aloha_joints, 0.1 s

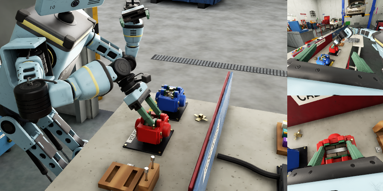R joints 124 69 -91 123 -125 76 69, 551 -350 981, 64 -14 -76, -20 -98 1, 68. L joints 75 15 5 132 -88 88 -18, 405 115 1206, 22 -97 -7, -94 -19 -30, 110. Torso joints 384. Base. Camera 654 -1344 1573, -13 88 -45, 99 14 0
[1.310, 0.266, 0.096, 2.301, -1.532, 1.529, -0.310, 1.00, 2.162, 1.206, -1.597, 2.150, -2.173, 1.333, 1.211, 0.62, 0.384, 0.000, 0.000, 0.000]

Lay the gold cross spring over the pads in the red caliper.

[1.310, 0.267, 0.096, 2.302, -1.531, 1.529, -0.309, 1.00, 2.174, 1.208, -1.586, 2.157, -2.157, 1.348, 1.206, 0.62, 0.384, 0.000, 0.000, 0.000]
